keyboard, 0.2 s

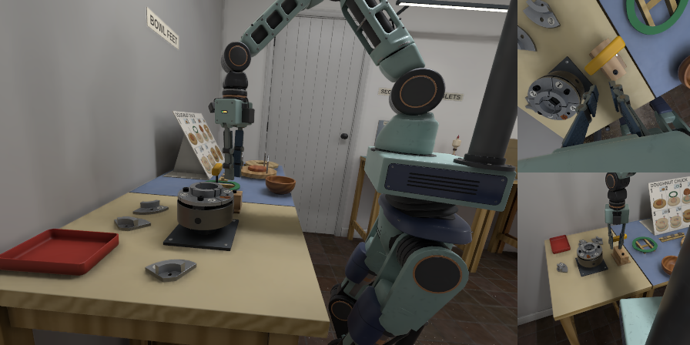R -59 142 619, 3 100 -1, 41 0 91, 28. Base. Camera 268, 2 22 97, 100 -8 0

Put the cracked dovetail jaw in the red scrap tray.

> a6 r17 s38 k1 e21 l1
